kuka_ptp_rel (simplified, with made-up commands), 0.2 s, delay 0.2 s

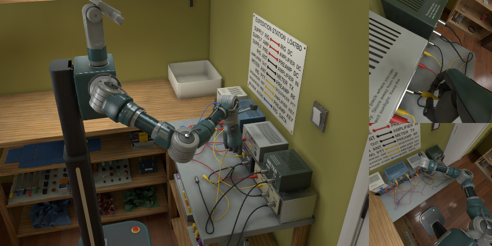R joints 63 41 -65 91 55 -104 144, 584 -194 126, 19 35 -92, -13 -92 -38, 1, tips 18 35 105, 20 57 107, 7 45 62, -11 44 55, -22 42 50. Torso joints 731. Base. Camera 72 -1411 1031, 19 84 -51, 97 -23 -1

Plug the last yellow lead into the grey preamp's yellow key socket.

PTP_REL {A1 0.62, A2 -1.23, A3 -0.02, A4 -2.64, A5 -0.41, A6 0.50, A7 -1.30}
GRIP(0.0)
